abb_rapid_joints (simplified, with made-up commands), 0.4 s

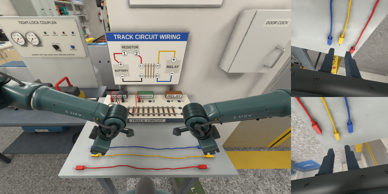R joints 99 42 -116 125 -100 101 -5, 348 -254 897, 0 -52 -85, 100 -2 2, 26. L joints 98 29 -115 120 -96 101 1, 350 195 893, 2 53 -85, -100 1 -2, 26. Torso joints 376. Base. Head 0 37. Camera 117 -1 1318, 80 0 -60, 0 -100 0
T_ROB_R: MoveAbsJ [98.7,41.5,-115.6,124.8,-100.0,101.3,-5.3], v10, fine, tool0;
T_ROB_R: g_MoveTo 25.8;
T_ROB_L: MoveAbsJ [97.7,29.2,-114.5,120.3,-95.7,100.7,0.6], v10, fine, tool0;
T_ROB_L: g_MoveTo 25.8;
Set_torso [375.8];
Set_base [0.0,0.0,0.0];
Set_head [0.0,36.9];

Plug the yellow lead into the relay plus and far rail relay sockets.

T_ROB_R: MoveAbsJ [97.5,40.1,-116.6,123.7,-100.9,101.6,-5.5], v30, fine, tool0;
T_ROB_R: g_MoveTo 26.4;
T_ROB_L: MoveAbsJ [97.2,28.3,-115.2,119.6,-95.8,101.0,0.3], v20, fine, tool0;
